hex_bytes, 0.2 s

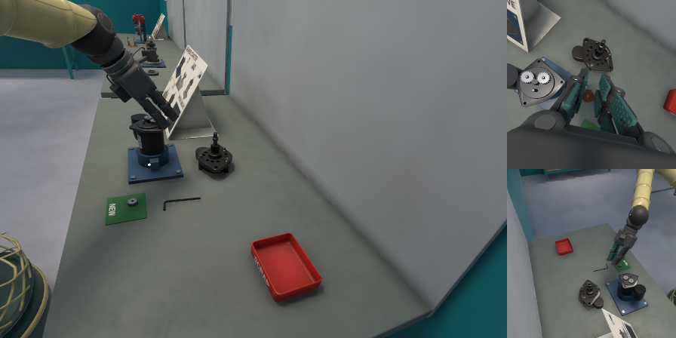R -203 269 644, 43 83 36, 63 0 -77, 21. Base. Camera 464, 5 53 84, 100 -9 0

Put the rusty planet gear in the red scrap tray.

80FA8288E7C27FB84EFFC800800800
